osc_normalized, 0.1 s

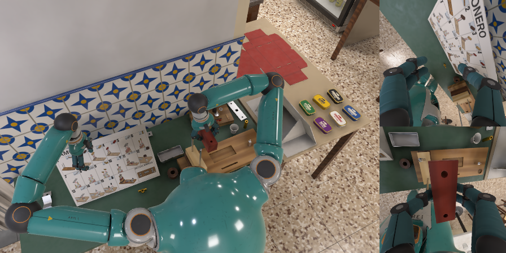R 297 -143 337, 0 -19 -98, -1 -98 19, 37, tips 0 -27 145, 12 27 146, -12 27 146. L 393 336 343, 0 1 -100, 84 -54 0, 59, tips 0 39 145, 12 -38 146, -12 -37 146. Base. Camera -273 183 1336, 52 -23 -82, -41 -91 -1

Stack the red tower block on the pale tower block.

[0.037, 0.056, -0.009, -0.025, -0.002, 0.015, 0.65, 0.000, 0.000, 0.000, 0.000, 0.000, 0.000, 0.000, 0.000, 0.000, 0.000, 0.000, 0.000, 0.000, 0.000, 0.000, 0.05, 0.000, 0.000, 0.000, 0.000, 0.000, 0.000, 0.000, 0.000, 0.000, 0.000, 0.000, 0.000]
